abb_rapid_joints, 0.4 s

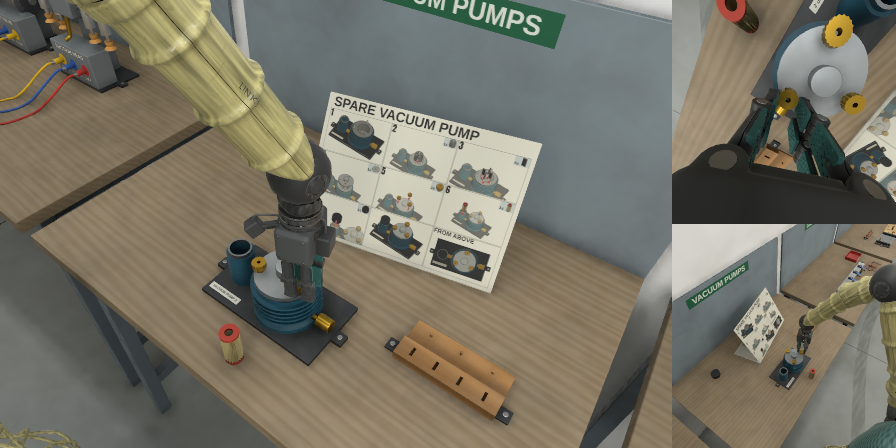R joints 150 11 -14 118 -4 -30 58, 618 -399 1017, -1 0 -100, 95 30 -1, 24. Torso joints 677. Base. Camera 237 -739 1653, 58 42 -70, 60 -80 2
MoveAbsJ [149.6,10.6,-14.3,118.1,-3.9,-30.4,58.3], vmax, fine, tool0;
g_MoveTo 23.7;
Set_torso [677.4];
Set_base [0.0,0.0,0.0];

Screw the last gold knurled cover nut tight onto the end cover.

MoveAbsJ [149.3,8.7,-15.7,118.6,1.0,-29.7,66.2], vmax, fine, tool0;
g_MoveTo 0.0;
Set_base [-0.1,0.0,0.0];
